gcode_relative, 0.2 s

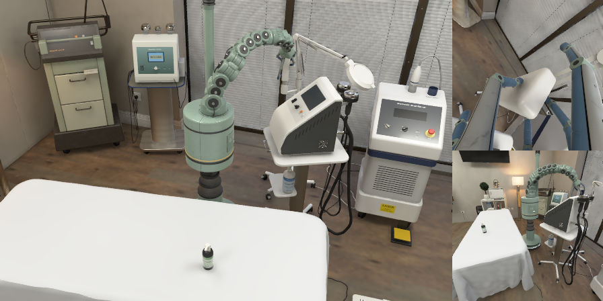R 311 651 1157, -8 69 -72, 99 12 1, 46, tips 0 -26 196, 107 -35 187, 18 25 197, -18 25 196, -129 -42 172. Camera 770 -2056 2302, -25 79 -56, 95 31 0

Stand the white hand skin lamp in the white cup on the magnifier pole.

G91 G1 X0.0 Y0.0 Z0.0 A0.0 B0.0 C0.0 S67.1
M100 (thumb) 0.0 -39.5 9.2
M100 (middle) 20.4 28.4 6.6
M100 (ring) -20.3 28.2 6.4
M100 (little) 16.7 5.2 11.2
